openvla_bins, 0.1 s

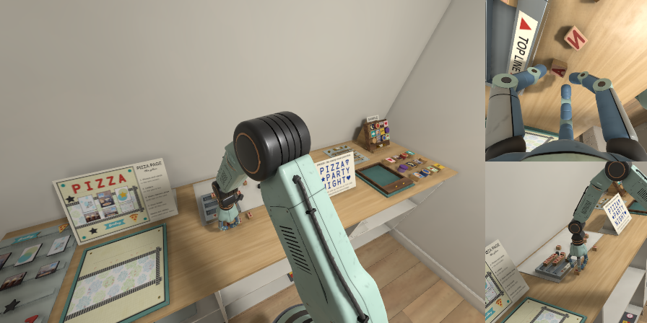R -65 290 742, 0 78 62, 35 58 -73, 31, tips 0 -43 147, 12 7 147, -12 7 147. Base. Camera 736, 0 -79 -62

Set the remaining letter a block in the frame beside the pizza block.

128 130 130 127 128 128 56 128 128 128 128 128 128 128 128 128 128 128 128
